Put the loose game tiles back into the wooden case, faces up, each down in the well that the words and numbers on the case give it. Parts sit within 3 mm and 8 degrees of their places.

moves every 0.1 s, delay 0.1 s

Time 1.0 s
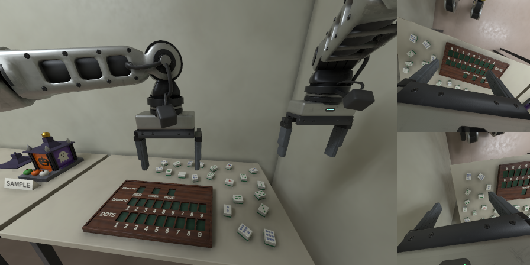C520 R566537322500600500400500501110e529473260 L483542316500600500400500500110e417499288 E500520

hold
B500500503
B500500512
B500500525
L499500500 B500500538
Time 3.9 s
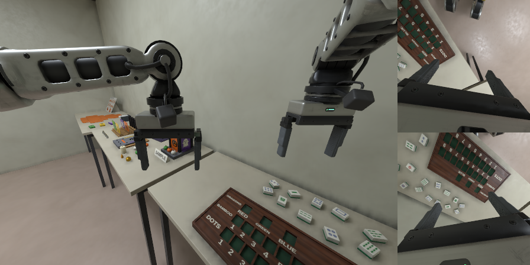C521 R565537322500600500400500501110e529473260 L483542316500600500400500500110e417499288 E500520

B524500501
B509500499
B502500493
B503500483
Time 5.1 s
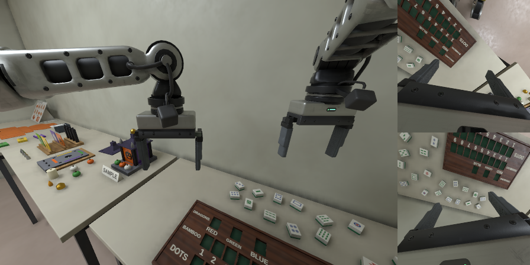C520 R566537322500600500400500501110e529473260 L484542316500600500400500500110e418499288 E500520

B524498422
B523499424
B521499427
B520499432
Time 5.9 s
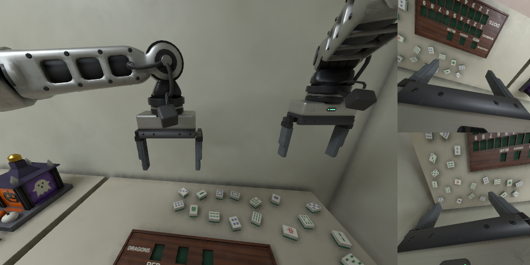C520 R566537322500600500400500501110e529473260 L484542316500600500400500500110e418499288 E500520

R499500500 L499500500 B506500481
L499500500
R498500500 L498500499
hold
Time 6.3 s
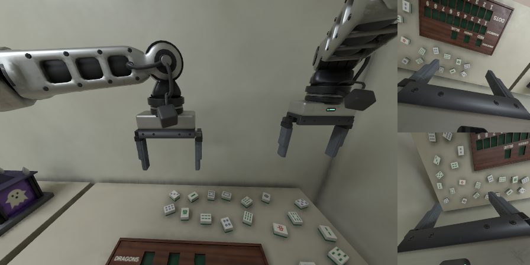C520 R566537322500600500400500501110e529473260 L483542316500600500400500500110e417499288 E500520

hold
hold
E500502
E503519
E508548
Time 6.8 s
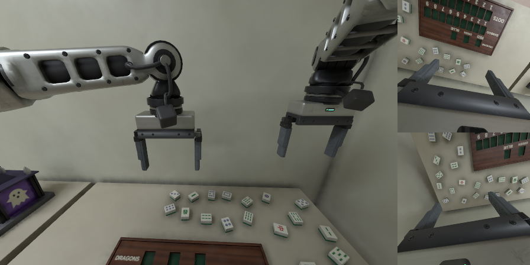C520 R565537322500600500400500501110e529473260 L483542316500600500400500500110e417499288 E500520

E513579
E516598
E516596
E512573
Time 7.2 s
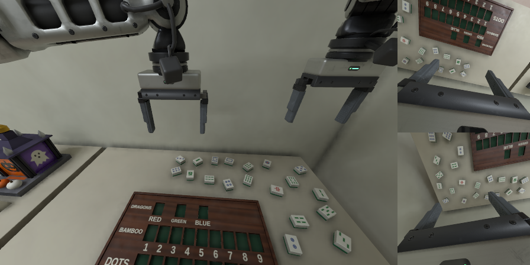C539 R570530321500600500400500506110e530466262 L488535320500600500400500506110e421491296 E503539

hold
hold
hold
hold
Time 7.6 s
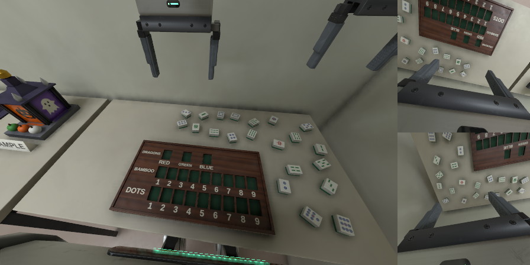C550 R573526322500600500400500509110e532462264 L491531323500600500400500509110e423488301 E505550

hold
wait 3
R501500501501501501500
R504500504501504502500
R508499506502507503500e505503508
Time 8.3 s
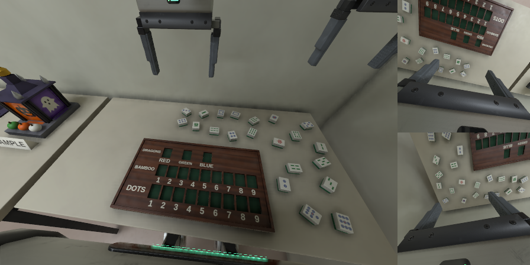C550 R574526322499600501401499511110e532462264 L491531323500600500400500509110e423488301 E505550

R511499509503509505500e506504511
R514498511504512506500e510504513
R519498513505514507500e513505515
R524498514506516507500e514508517
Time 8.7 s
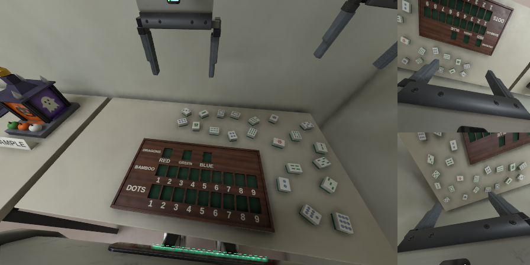C550 R579526326492600506404491526110e535464268 L491531323500600500400500509110e423488301 E505550

R528497516507518507500e516510519
R533496517507519506500e518512521
R538495516508520506500e520514522
R542495516509520505500e521516523
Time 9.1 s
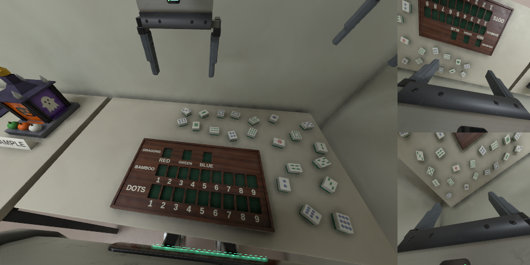C550 R594524334486597521418476551110e545469279 L491531323500600500400500509110e423488301 E505550

R544495515508520504500e522519523
R546494514508519502500e523522523
R547494513508518500500e523526522
R546494512507516498500e523528521
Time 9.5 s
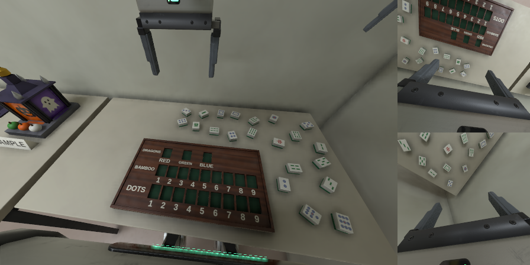C550 R614521340490593536436466569110e555479289 L491531323500600500400500509110e423488301 E505550

R543494511506514497500e524530519
R538495510505511496500e523531517
R533499511503509495500e522533515
R527502512501506494500e521534513
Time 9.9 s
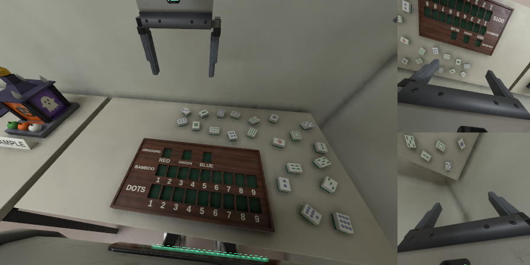C550 R631519344502590543447465577110e565492296 L491531323500600500400500509110e423488301 E505550

R521507512498504494500e520535510
R515513512496502494500e520535508
R510519511494500495500e520535506
R505524510493498496500e518534504
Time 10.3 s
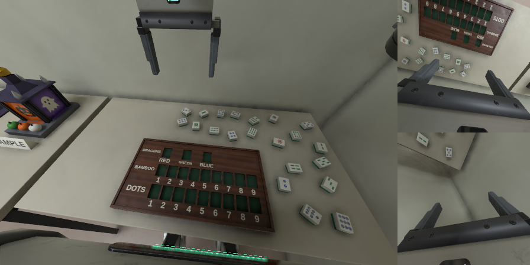C550 R637523349511592538447472580110e572503299 L491531323500600500400500509110e423488301 E505550

R501529509491497497500e516532501
R499534506490497498500e515530500
R498536503489497499500e514528498
R497537500489498500500e514525498
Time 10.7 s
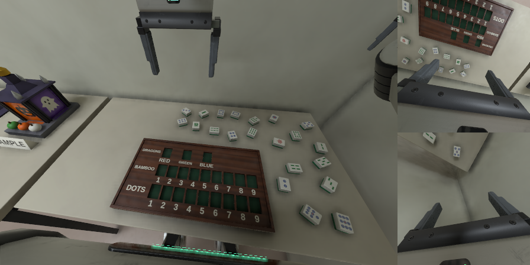C550 R638538352513596523443488581110e581520299 L491531323500600500400500509110e423488301 E505550

R496537498489498501500e510522497
R496535495489498501500e509519496 Le500502501
R497530494490499501500e509517495
R498525494492499501500e507513496
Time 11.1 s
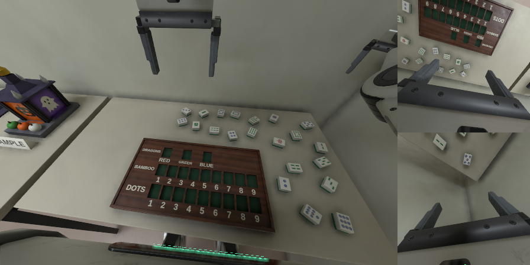C550 R636553350511599507441501581110e585529298 L491531323500600500400500509110e423488302 E505550

R498521494493499501500e504511496
R498514496495500501500e503506497
R499508497
hold
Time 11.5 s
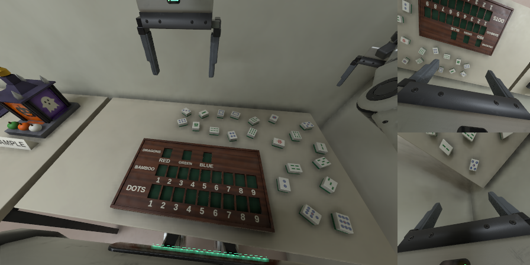C550 R635560348510599500441506580110e587532297 L491531323500600500400500509110e423488302 E505550

hold
hold
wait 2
R500499501500499500500
R501497502500498499500
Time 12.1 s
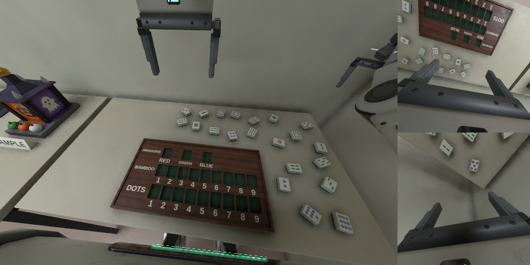C550 R635560348510599500441506580110e587532297 L491532323500600500400500509110e423488302 E505550

R503494503501497498500
R504490504503495498500e505498498
R505487505504493497500e505499498
R505485506504491496500e506498498
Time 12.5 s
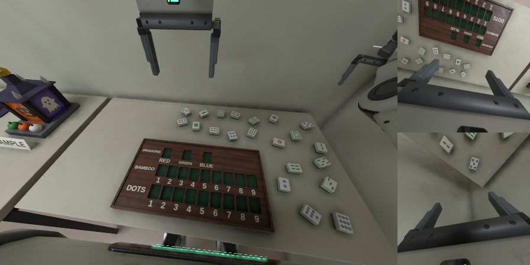C550 R637557350513599503436505577110e588531296 L491532323500600500400500509110e423488302 E505550

R505483509504489495500e508495497
R505481509504487494500e508495497
R505480510504486494500e509494495
R504478510503484493500e508493495
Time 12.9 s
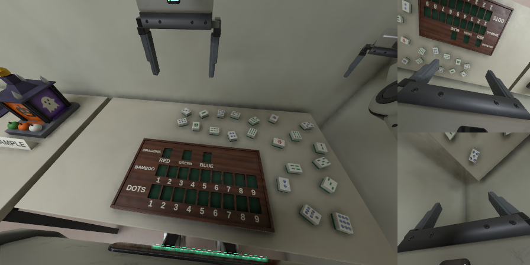C550 R638551353518598510426507567110e590530295 L491531323500600500400500509110e423488302 E505550

R502479510503482493500e509494495
R501480510502481493500e509493494
R500482509501481492500e512493494
R498485508500479492500e512494492 Le500501501
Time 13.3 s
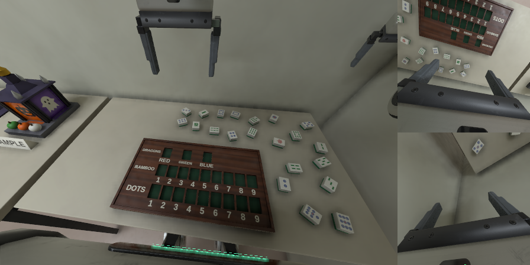C550 R640541357524595520412513546110e594526293 L491531323500600500400500509110e423488302 E505550

R497489508498478493500e512494492 Le501500501
R496493507497478493500e511493492 Le500499500
R496499504496478494500e512495492
R495503502495478495500e512496490 Le501499500
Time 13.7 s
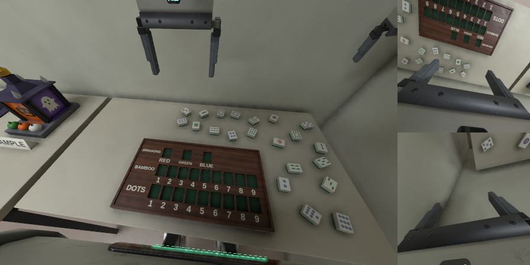C550 R638536360528592526404526512110e600523289 L491531323500600500400500509110e423488302 E505550

R495507500493479496500e511495490
R496512497492480497500e512495489
R497516495492480499500e512496490
R497519492491481501500e511496488
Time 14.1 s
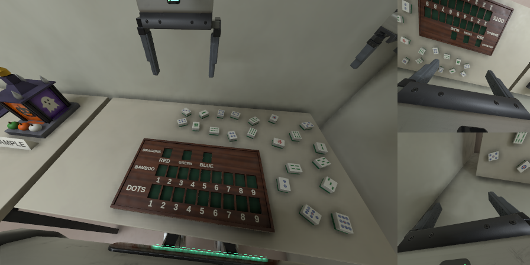C550 R637539360526593525406531483110e604522285 L491531323500600500400500509110e423488302 E505550

R498522490491483501500e511497490
R499524487491485502500e511498490
R499524485491486504500e510497490
R500524484491487505500e508498490
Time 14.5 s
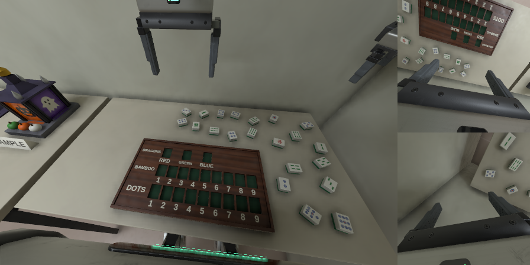C550 R636550355518597517415524453110e610520279 L491531323500600500400500509110e423488302 E505550

R501523484492489505500e507500491
R501522483493491505500e508501491
R501520483494492505500e508500491
R501518485494493505500e505498492
